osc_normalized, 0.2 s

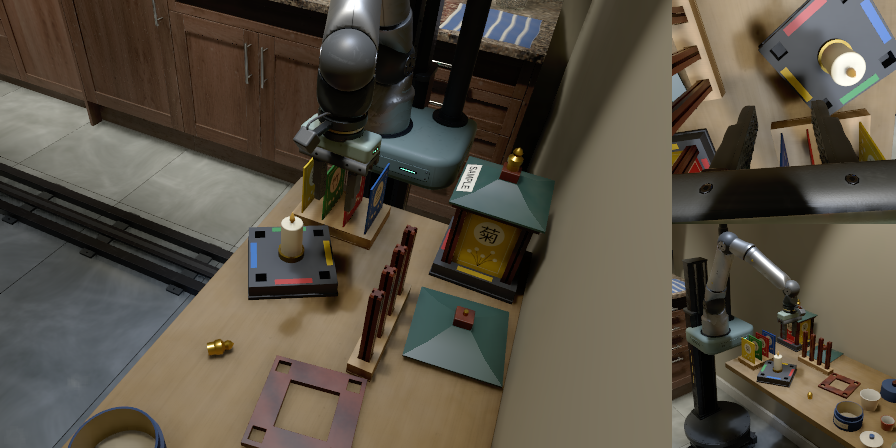R 519 89 189, 0 0 -100, -7 -100 0, 43. Camera 1120 321 686, -71 -27 -65, -41 91 8

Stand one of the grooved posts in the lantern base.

[-0.021, 0.268, 0.065, -0.003, 0.012, 0.067, 0.29]
